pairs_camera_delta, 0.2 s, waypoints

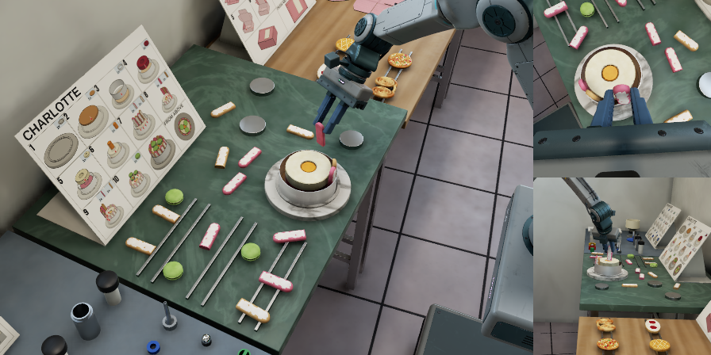R 127 -117 1349, -45 82 36, -64 -57 52, 22. Base. Camera 1065, -1 -67 -74

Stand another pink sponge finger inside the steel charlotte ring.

position x=+20 y=+7 z=-8 rotation rx=-12.9 ry=+6.1 rz=+7.4 grip=-1 | base forward=+0 left=+0 turn_left=+0.0
